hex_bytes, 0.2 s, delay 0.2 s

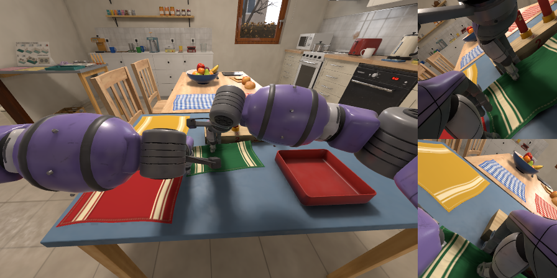R 11 313 401, 0 100 2, -14 -2 99, 10, tips 15 34 124, 21 60 128, 4 59 127, -13 60 122. L -63 314 318, -1 98 22, 6 22 -97, 35, tips 15 -22 125, 21 -72 125, 4 -72 125, -12 -72 122. Base. Camera 335, 0 57 82, 100 0 0

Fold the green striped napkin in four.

7F67F67927DF7FA7FE9E27FF8138008037F07F280180C7FB7F38387FD8008008008008008009DB800800800800800800800800800800800800800800800
